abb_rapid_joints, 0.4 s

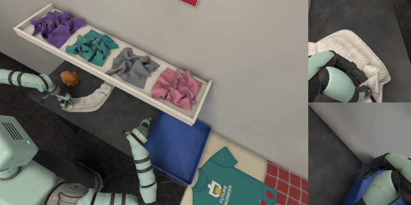R joints 46 81 -2 120 95 -99 72, 557 -338 906, 9 0 -100, 100 -1 9, 68, tips 12 -1 105, 18 79 105, 3 79 105. L joints 98 74 -67 121 118 -84 37, 483 152 845, -16 26 -95, -51 80 31, 1, tips 13 -33 103, 19 -45 105, 4 -47 104. Torso joints 99. Base. Camera 280 -426 1776, 45 11 -89, 45 -89 12
T_ROB_R: MoveAbsJ [45.6,80.8,-2.0,119.6,95.3,-98.6,72.2], vmax, fine, tool0;
T_ROB_R: g_MoveTo 67.8;
T_ROB_R: Set_thumb [12.2,-1.0,104.6];
T_ROB_R: Set_index [17.8,79.3,105.4];
T_ROB_R: Set_middle [3.1,79.3,105.3];
T_ROB_L: MoveAbsJ [98.3,74.1,-67.4,121.1,117.9,-84.3,37.3], vmax, fine, tool0;
T_ROB_L: g_MoveTo 0.7;
T_ROB_L: Set_thumb [12.9,-32.7,103.2];
T_ROB_L: Set_index [18.8,-45.4,104.7];
T_ROB_L: Set_middle [4.0,-46.6,103.7];
Set_torso [99.5];
Set_base [0.0,0.0,0.0];

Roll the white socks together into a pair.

T_ROB_R: MoveAbsJ [45.5,80.7,-2.0,119.5,95.2,-98.5,72.1], vmax, fine, tool0;
T_ROB_R: Set_thumb [12.3,-1.0,104.6];
T_ROB_R: Set_index [17.8,79.5,105.4];
T_ROB_R: Set_middle [3.1,79.6,105.3];
T_ROB_L: MoveAbsJ [101.2,70.7,-69.7,118.2,120.4,-88.6,39.5], vmax, fine, tool0;
T_ROB_L: g_MoveTo 0.0;
T_ROB_L: Set_thumb [14.9,-47.4,97.2];
T_ROB_L: Set_index [16.4,-35.1,99.6];
T_ROB_L: Set_middle [3.4,-44.3,102.0];
